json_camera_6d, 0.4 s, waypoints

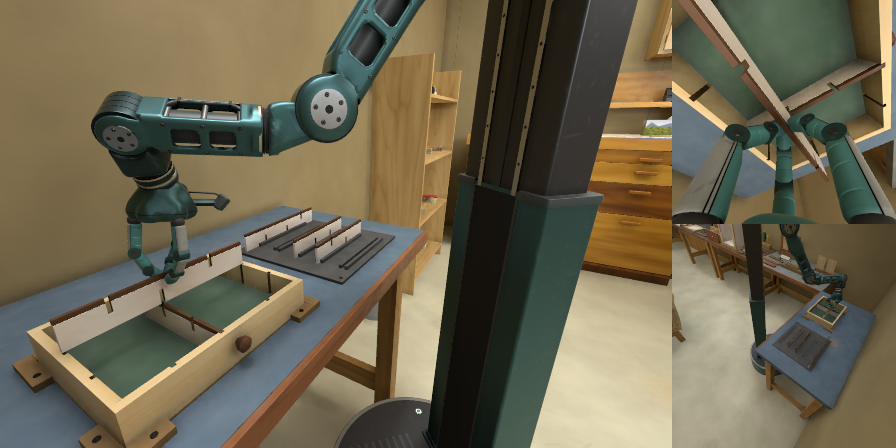R -286 83 514, -5 98 17, -2 17 -99, 1, tips 0 -6 150, 12 7 152, -5 3 151. Base. Camera 1174, -1 -94 -33
{"arm": {"position": [-0.286, 0.083, 0.514], "rotation": [0.998, 0.053, -0.014, -0.023, 0.170, -0.985], "gripper": 0.001, "thumb": [0.000, -0.006, 0.150], "index": [0.012, 0.007, 0.152], "middle": [-0.005, 0.003, 0.151]}, "base": [0.000, 0.000, 0.000]}

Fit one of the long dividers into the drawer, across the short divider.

{"arm": {"position": [-0.285, 0.092, 0.518], "rotation": [0.998, 0.053, -0.014, -0.023, 0.170, -0.985], "gripper": 0.025, "thumb": [0.000, 0.015, 0.136], "index": [-0.020, -0.011, 0.126], "middle": [0.022, -0.013, 0.127]}, "base": [0.000, 0.000, 0.000]}
